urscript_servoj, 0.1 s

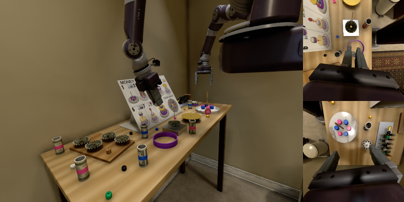R joints 43 54 11 78 12 49 29, 405 -463 987, -3 24 -97, 99 16 0, 94. L joints 9 30 36 101 49 32 24, 370 145 976, -9 -42 -90, -98 20 1, 15. Torso joints 843. Base. Camera 26 567 1097, 65 -73 -21, -76 -65 -7
servoj([0.7491, 0.9343, 0.1886, 1.3600, 0.2018, 0.8570, 0.5114]) # right
rq_move(0) # right
servoj([0.1509, 0.5258, 0.6336, 1.7606, 0.8508, 0.5586, 0.4190]) # left
rq_move(215) # left
set_torso([0.843])
set_base([0.000, 0.000, 0.0000])

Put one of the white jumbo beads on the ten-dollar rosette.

servoj([0.7492, 0.9348, 0.1884, 1.3594, 0.2022, 0.8579, 0.5110]) # right
servoj([-0.0022, 0.4808, 0.6085, 1.7875, 0.8807, 0.5737, 0.4918]) # left
rq_move(226) # left
set_base([0.000, 0.000, -0.0002])
